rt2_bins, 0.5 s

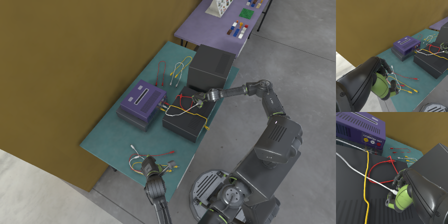R 567 -212 142, -1 14 -99, 98 -18 -4, 11, tips 17 29 106, 17 66 108, 7 44 74, -10 40 66, -22 39 60. L 378 335 419, 1 -42 -91, -100 0 -1, 11, tips 18 -28 106, 17 -66 108, 7 -43 74, -10 -40 66, -21 -40 59. Base. Camera 138 497 1391, 37 -36 -86, -70 -71 0

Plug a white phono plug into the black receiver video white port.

0 136 139 112 128 129 128 225 128 128 128 128 128 128 128 128 128 128 128 128 128 128 128 128 128 128 128 128 128 225 128 128 128 128 128 128 128 128 128 128 128 128 128 128 128 128 128 128
